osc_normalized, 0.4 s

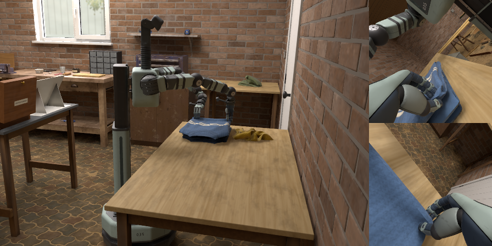R 609 19 864, -13 -36 -92, 32 86 -39, 13, tips 12 26 105, 18 51 105, 4 52 105, -10 51 102. L 402 97 863, -17 -43 -89, 32 83 -46, 12, tips 12 -27 105, 18 -51 105, 3 -52 105, -11 -52 102. Base. Camera -12 -2149 1438, 14 96 -26, 99 -14 2

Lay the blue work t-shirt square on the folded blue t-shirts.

[0.025, 0.069, 0.038, 0.185, -0.069, 0.000, 0.46, 0.008, -0.019, -0.001, 0.000, 0.025, 0.001, 0.001, 0.021, 0.000, 0.001, 0.026, 0.000, 0.025, 0.068, 0.035, 0.140, -0.052, 0.001, 0.49, 0.008, 0.011, -0.001, 0.002, -0.021, 0.001, 0.002, -0.017, 0.000, 0.000, -0.026, 0.001, 0.000, 0.000, 0.000]
